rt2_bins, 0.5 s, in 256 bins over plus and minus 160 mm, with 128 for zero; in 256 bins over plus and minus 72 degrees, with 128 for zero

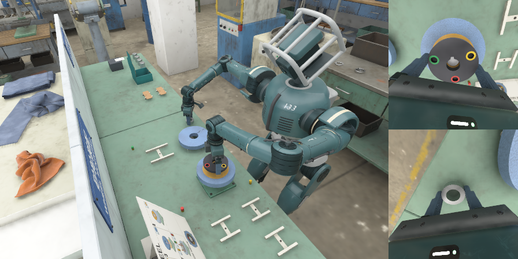R 310 -506 14, 0 -2 -100, 62 78 -2, 51. L 410 -23 141, 1 0 -100, 35 94 0, 109. Base. Camera 771 587 912, -31 -71 -63, -89 45 -6

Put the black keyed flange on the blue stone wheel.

0 128 128 128 128 128 128 162 128 128 111 128 128 128 36 128 128 128
